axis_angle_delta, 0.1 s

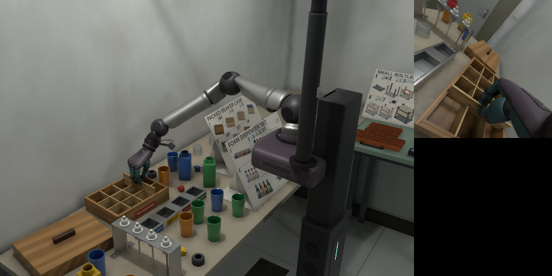R 586 314 87, 5 9 -100, 0 100 9, 0, tips 14 40 124, 24 54 126, 6 54 125, -10 43 56, -21 40 53. Base. Camera -637 1313 1026, 59 -68 -43, -76 -65 0

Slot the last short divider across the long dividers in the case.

position: 0.1 0.0 -0.8; thumb: 0.1 1.5 -0.5; index: -0.1 -0.8 -0.3; middle: -0.1 -0.7 -0.4; ring: 0.0 -0.1 -0.1; little: 0.1 0.0 0.0
base: 0.0 0.0 0.0
